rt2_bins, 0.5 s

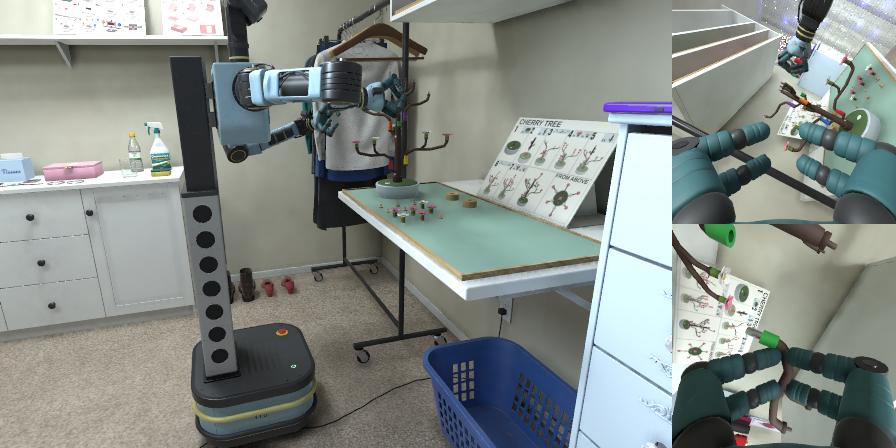R 537 -179 1167, 100 -8 0, 3 41 91, 2, tips 19 -10 107, 19 9 106, -19 10 107, -19 -11 108. L 423 199 1097, 42 -89 17, -32 -32 -89, 24, tips 18 20 109, 19 -20 109, -19 -20 109, -19 20 109. Base. Camera -69 -1425 1168, 27 92 -29, 96 -29 -3

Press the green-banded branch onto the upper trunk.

0 147 172 115 129 127 87 255 128 129 127 128 128 129 128 128 128 128 128 128 128 128 128 128 128 128 200 128 128 128 128 128 128 128 128 128 128 128 128 128 128 128
